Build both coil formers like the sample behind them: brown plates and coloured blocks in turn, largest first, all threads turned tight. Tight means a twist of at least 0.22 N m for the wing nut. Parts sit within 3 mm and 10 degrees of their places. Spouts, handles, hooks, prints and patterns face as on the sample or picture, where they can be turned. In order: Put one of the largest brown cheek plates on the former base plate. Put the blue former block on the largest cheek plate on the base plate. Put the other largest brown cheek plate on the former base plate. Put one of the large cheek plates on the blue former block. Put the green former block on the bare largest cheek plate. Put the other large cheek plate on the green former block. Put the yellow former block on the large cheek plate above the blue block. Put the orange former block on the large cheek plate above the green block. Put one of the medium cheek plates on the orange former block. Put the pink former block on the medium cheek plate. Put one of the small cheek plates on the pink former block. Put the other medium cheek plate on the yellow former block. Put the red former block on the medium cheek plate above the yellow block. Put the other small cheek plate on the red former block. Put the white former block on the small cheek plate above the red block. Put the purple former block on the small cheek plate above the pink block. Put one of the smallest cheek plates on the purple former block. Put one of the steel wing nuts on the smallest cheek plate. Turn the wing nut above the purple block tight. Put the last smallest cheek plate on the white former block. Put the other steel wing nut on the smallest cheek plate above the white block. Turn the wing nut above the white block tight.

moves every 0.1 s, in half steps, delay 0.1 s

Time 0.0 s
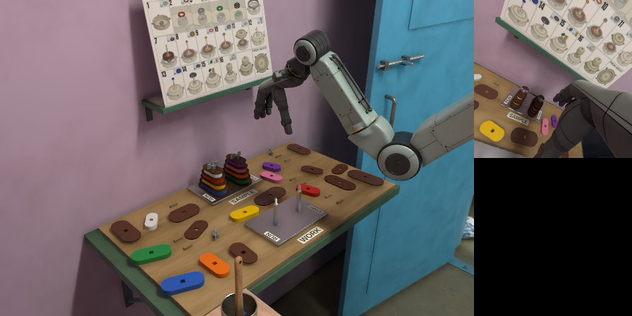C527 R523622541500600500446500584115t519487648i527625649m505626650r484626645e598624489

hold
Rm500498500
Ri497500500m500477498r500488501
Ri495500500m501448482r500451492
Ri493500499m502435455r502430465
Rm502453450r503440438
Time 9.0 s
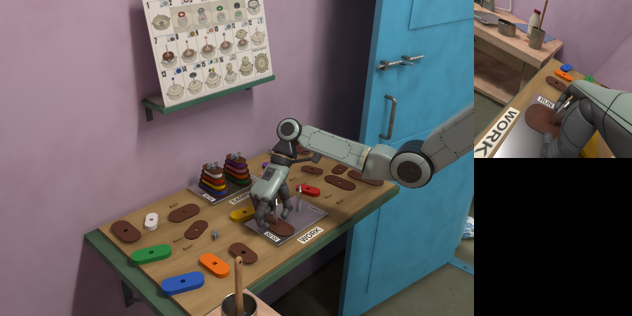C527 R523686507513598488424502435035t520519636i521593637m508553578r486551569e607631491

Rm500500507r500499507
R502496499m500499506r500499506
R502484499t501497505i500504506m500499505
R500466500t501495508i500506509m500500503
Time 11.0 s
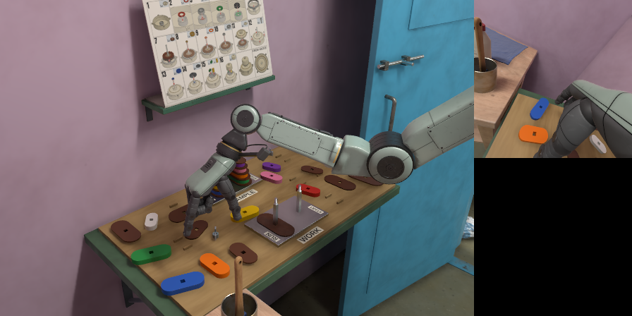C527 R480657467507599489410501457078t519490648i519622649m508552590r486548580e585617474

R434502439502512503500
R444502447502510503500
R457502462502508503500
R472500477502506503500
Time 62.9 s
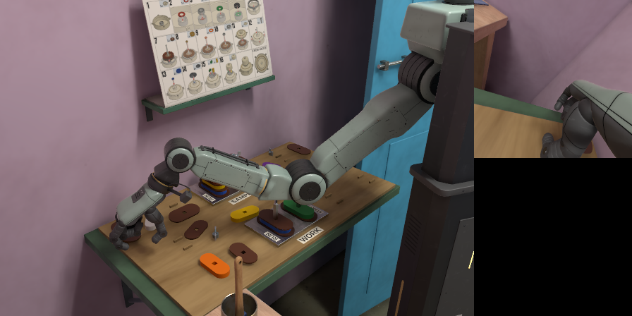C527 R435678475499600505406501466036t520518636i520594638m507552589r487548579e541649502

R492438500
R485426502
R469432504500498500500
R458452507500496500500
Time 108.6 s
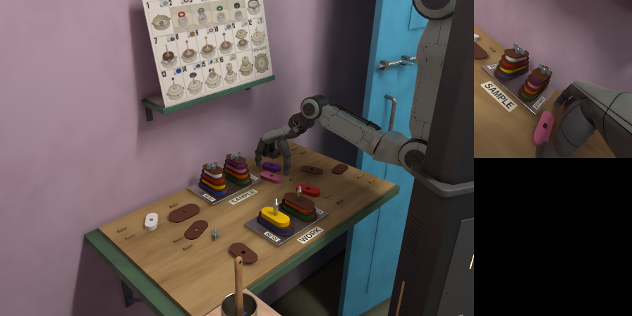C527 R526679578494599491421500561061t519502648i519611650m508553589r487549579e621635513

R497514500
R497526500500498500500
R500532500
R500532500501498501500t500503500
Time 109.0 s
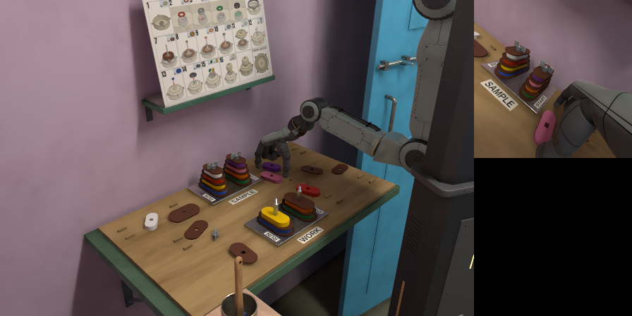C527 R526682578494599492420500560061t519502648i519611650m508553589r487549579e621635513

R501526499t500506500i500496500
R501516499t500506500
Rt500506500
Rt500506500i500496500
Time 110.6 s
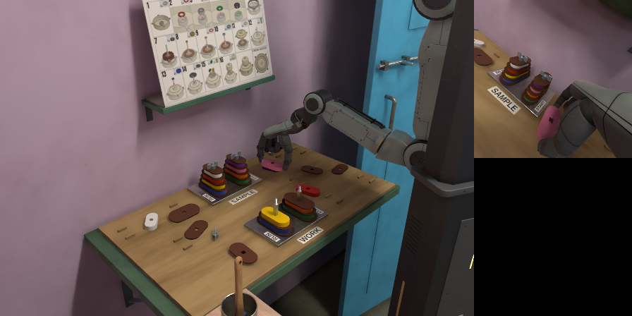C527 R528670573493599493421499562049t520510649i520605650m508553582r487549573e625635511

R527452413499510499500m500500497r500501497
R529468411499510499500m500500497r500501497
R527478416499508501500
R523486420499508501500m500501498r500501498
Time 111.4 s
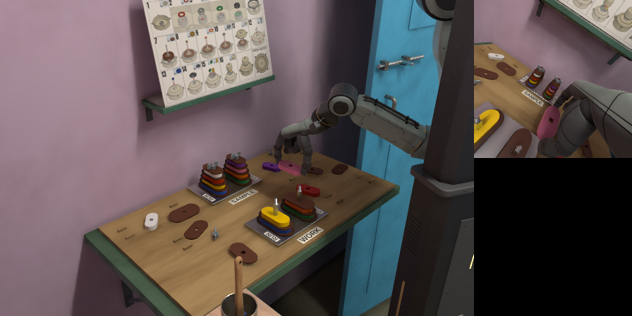C527 R538657539492599494430498571050t519510649i520605650m508554576r487551568e647631512

R518502443499506499500
R514506453499504499500
R509508467499502499500
R504506484499502499500
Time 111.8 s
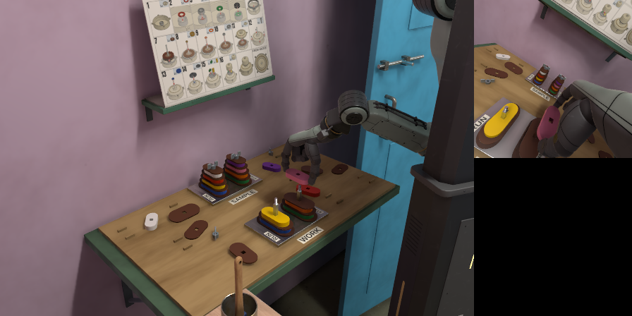C527 R542657526491599494433498574050t519510649i520605650m508554576r487551568e651629521

R501502496
hold
hold
R500506500
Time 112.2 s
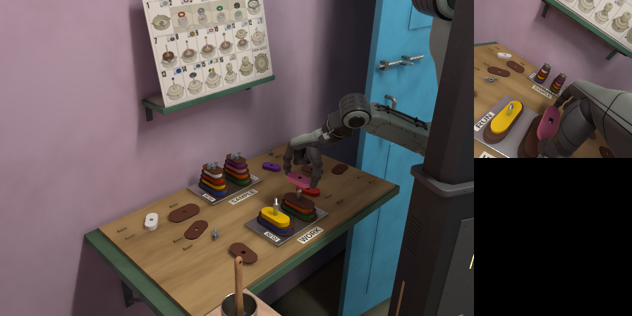C527 R543658524492599494434499575050t519510649i520605650m508554576r487551568e651629523

R501512501
R501516501
R500518500
R500526500
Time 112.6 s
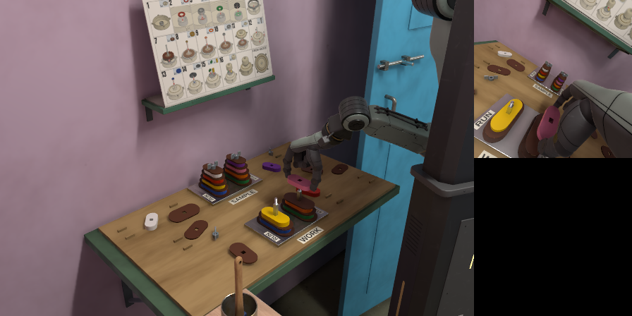C527 R543661524492599494434499575050t519510649i520605650m508554576r487551568e652629523

R501534499
R500544500
R500548500
R500536500
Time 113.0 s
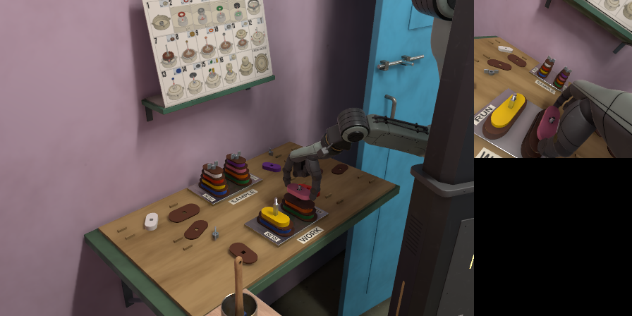C527 R543669524492599494434499575050t519510649i520604650m508554576r487551568e654628523

R500520500
R500510500
R500504500t501518499i501482500
Rt500506500i500494500
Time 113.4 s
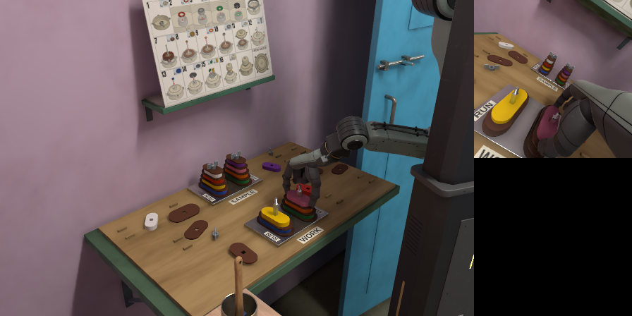C527 R543674524492599494434499575050t519510649i520605650m508554576r487551568e655628523

Rt500499500i500501500
R500498500
R500496500t500499500
Ri500501500
Rt500497500i500503500
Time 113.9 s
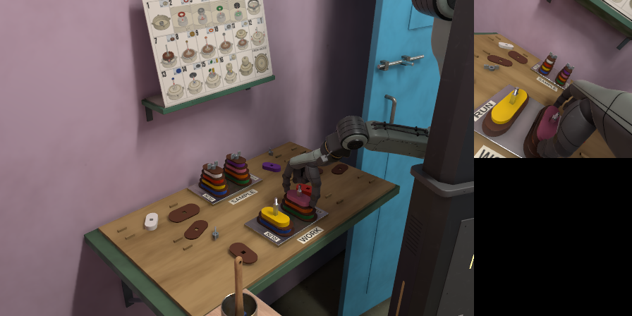C527 R543673524492599494434499575053t519508649i519607650m508554576r487551568e655628523

Rt500492500i500507500m500499504r500499503
Rm500500507r500499506
Rt500495500i500502500m500500507r500499506
R500498500t500502500i500499500m500499510r500498509
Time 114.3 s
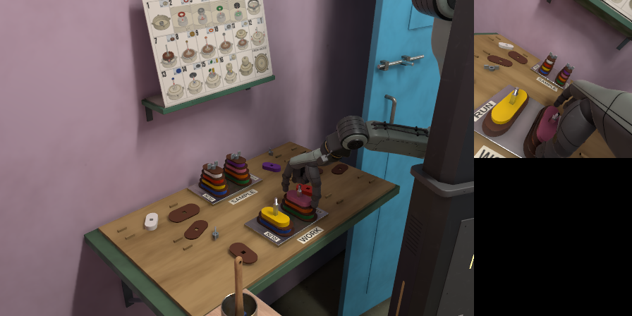C527 R543673524492599494434499575063t519501649i519613650m508553581r487550572e655628523

R500484500t500507500i500495500
R496466499t500510500i500492500
R480448495500496497500t500504500i500490500
R461442488500492492500t500504500i500496500
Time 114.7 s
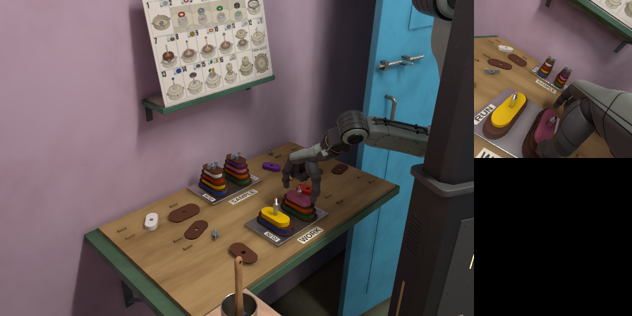C527 R542668524492599494434499575052t519508649i519606650m508552589r487548579e654628523

R440454482502488486500t500499500i500501500
R426470477502486483500t501506500i501496500m500500499r500500499
R416484473502484480500t500501500i500499500m499500500r500500501
R409498471502482480500t500504500i500497500r500501500
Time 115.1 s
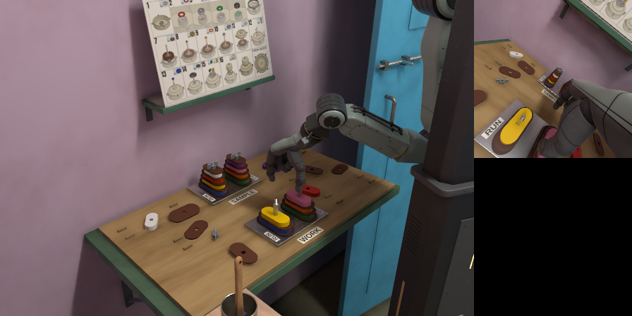C527 R529659520503600495427506568047t520511649i520602650m508552589r487548579e634634519

R406508469504482482500t500499500i499500500r500500501
R403514469505480480500
R401520467505480480500
R404524467507482481500
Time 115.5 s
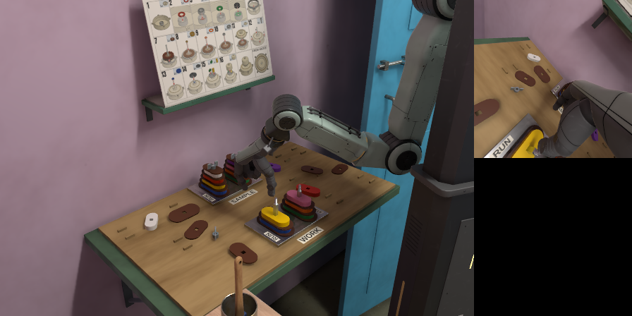C527 R508661513520598500420516557047t520511649i519601650m507552589r487548580e605634514

R407526467508482483500i501500500
R413528470507482484500
R420532471505484486500
R427536475505486489500
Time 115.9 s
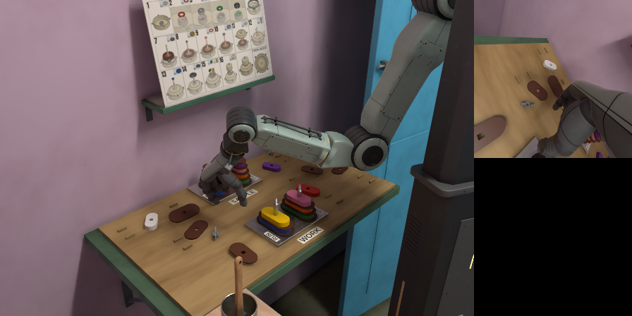C527 R489667507534594509416526547047t520511649i520601650m507552589r487548580e580628509

R436540478505486491500
R457538484503490494500
R477534492501494499500
R491520497
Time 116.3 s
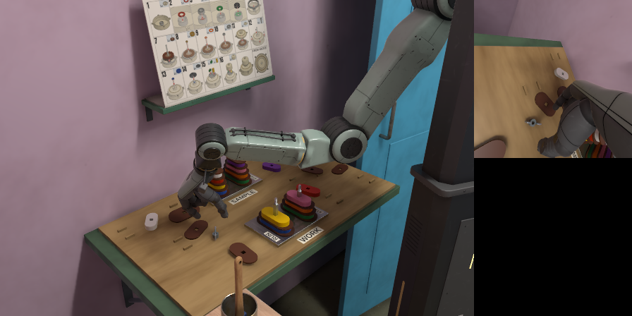C527 R477675503541590515414532541047t520511649i520601650m507552589r487548580e565620505

hold
R503502500
hold
hold
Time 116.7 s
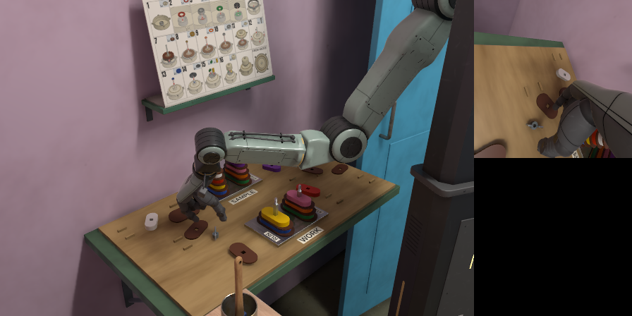C527 R476677502540590516414531540047t520511649i520601650m507552589r487548580e565620504

hold
R500508500
R501518501
R501524501
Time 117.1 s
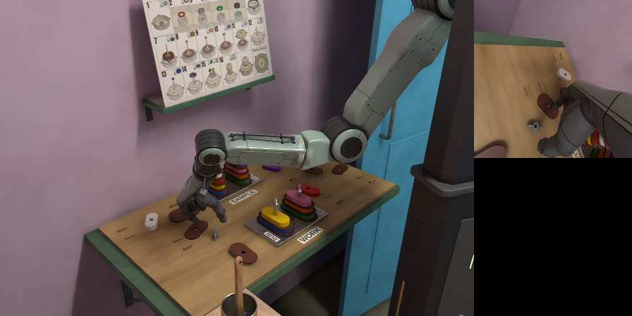C527 R476678502540591516414531540047t520511649i520601650m507552589r487548580e565620505

R501522501
R500516500
R500512500
hold
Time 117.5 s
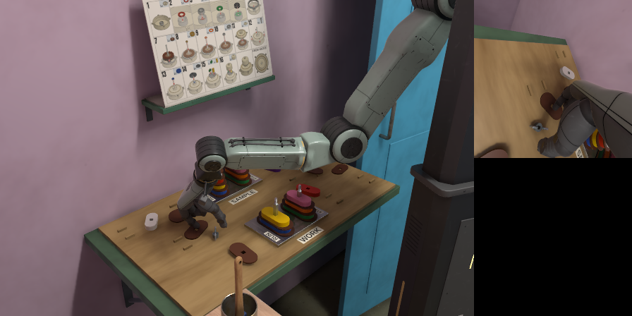C527 R476682503539591516414531540046t520511649i520601650m507552589r487548580e565620505

R501506501
R500506503i500502500
R496506504
R490506507
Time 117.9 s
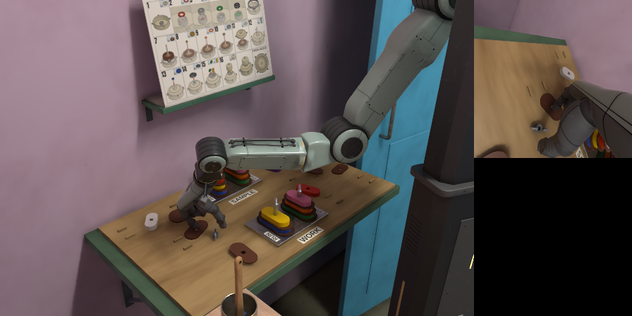C527 R476682503539591516413530540046t520511649i520599650m507552589r487548580e565620505

R485504510i500505500
R482504510i499506500
R481504512i499508500
R482504510i499509500
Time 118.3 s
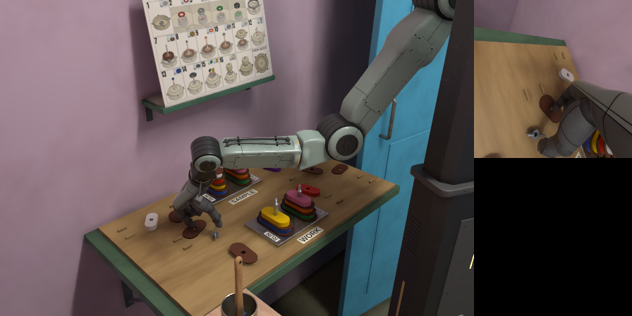C527 R472683504539591516413530540045t520511649i519597650m507552589r487548580e562618505

R487504507i500510500
R493500504i500511500
R497498503i500512499
R497494503i500510499
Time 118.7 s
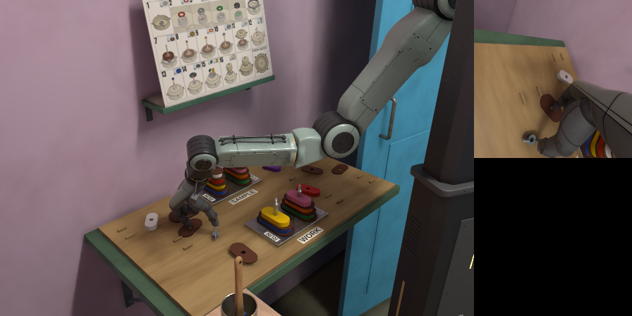C527 R470682505539591516414530540047t520511649i519601650m507552589r487548580e560617505

R499490501t500501499i500503498
R499490501497502503500t500504494i500492494
R497492503495502509500t501509486i501487488
R495498506491502516500t502510482i503487484
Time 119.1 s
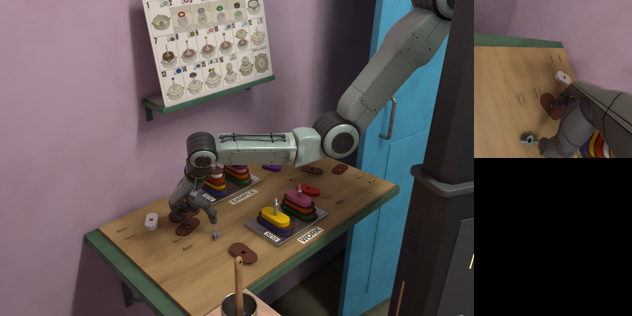C527 R470681506538592514413530540043t520514646i519601646m507552589r487548580e560617505

R490504510487504523500t501504490i501495492
R489508512484504526500t501503493i501498497
R489510512482504527500t500500497i500499497
R488510510482504530500t500501498
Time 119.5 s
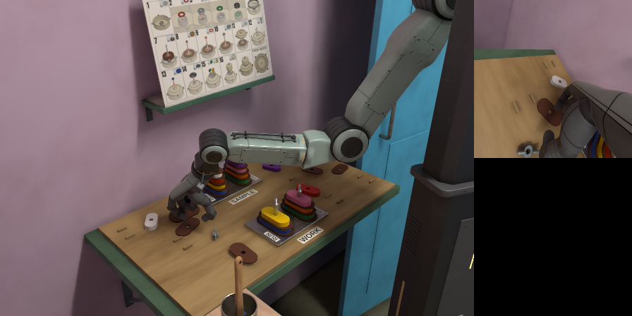C527 R467682507522598503410519540031t522522631i521592634m507552589r487548580e567622509

R488510510482504530500
R490510510484504526500
R492508509485504522500
R492506506489504517500
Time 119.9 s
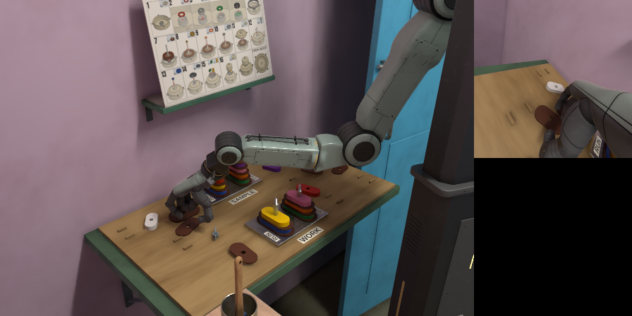C527 R463684509501600490409505541030t522522630i522591631m507552589r487548580e577627513

R496504504493502513500
R499502501
hold
R500500500
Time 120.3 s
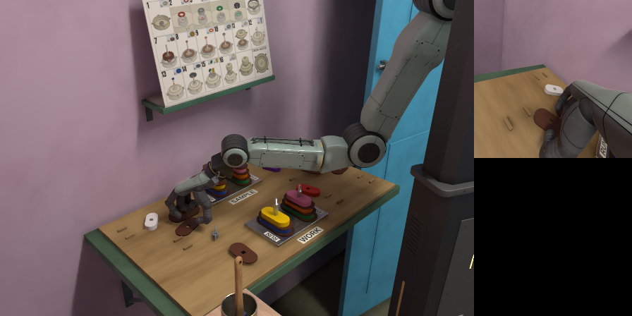C527 R462685509493599486409500542030t522522630i522591631m507552589r487548580e581628514

hold
R500502500
R496506499500502500500
R494510497500504500500
R491512495500506500500
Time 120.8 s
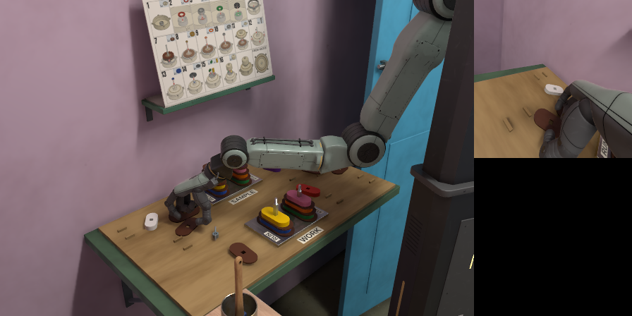C527 R461686509493599486410500543030t522522630i522591631m507552589r487548580e581628514

R489514495500506500500
R490522496500506500500
R491526497
R496520499500502500500
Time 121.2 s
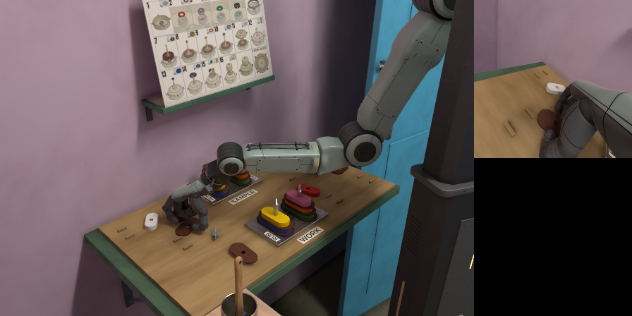C527 R459690508493599486412500547030t522522630i522591631m507552589r487548580e578627513

R500512500t500501499i500498500
R503508500t501504499i501495499
hold
R501504501i501495500
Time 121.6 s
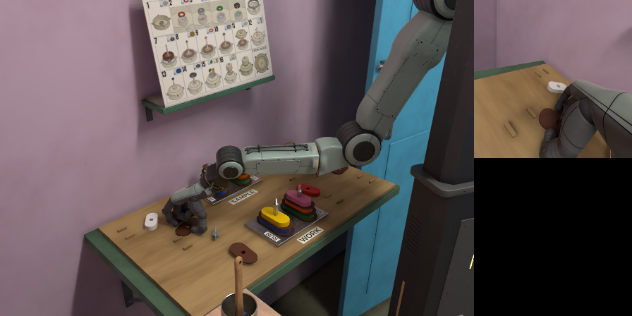C527 R459692508493599486412500547027t522524629i522588630m507552589r487548580e577627513

R500500500t500505500i500495500
hold
Rt500502499i500498499r500500499
Rt501507498i501493498m501500497r500500497
Rt501512497i502489496m501500496r500500496
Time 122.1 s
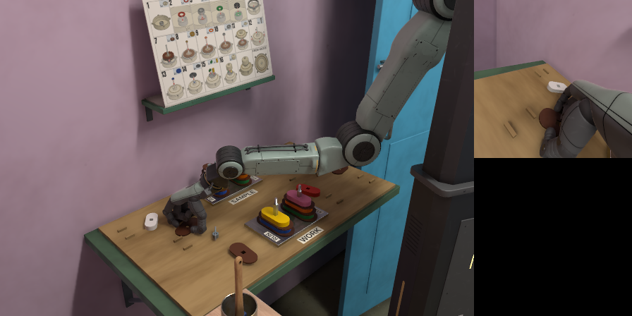C527 R459692508493599486412500547024t522526629i522585631m507552589r487548580e577627513

R501498501t501513496i502487495r500500496
R504484501500498500500t501514496i502486495m500500496r500500496
R513470504500494500500m500500496r500500497
R533468512500486500500m500500496r500500497
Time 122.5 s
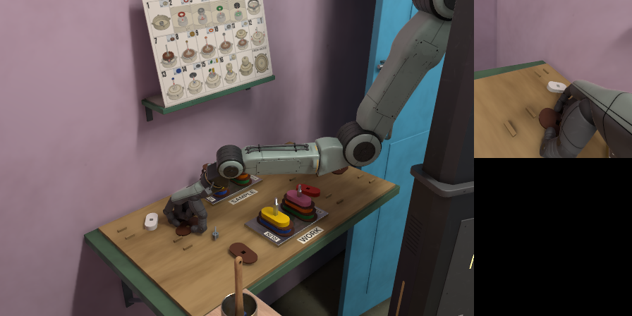C527 R459690508493599486412500547023t522526629i522585630m508552585r487548575e578627513

R554474518500476500500t501515495m500500496r500501497
R570484522500468500500
R574492526500464500500m500500496r500501497
R570506525499466499500
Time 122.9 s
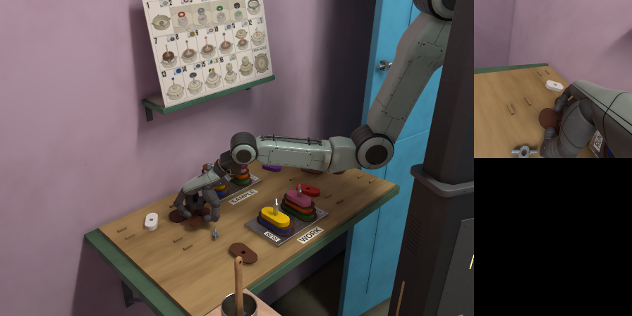C527 R470685511495599486405500531023t522526629i522585630m508552580r487549571e589631516

R560520521499470499500m500501497r500501497
R540530513500480500500
R520532505500490500500
R507524501m500501499r499502499
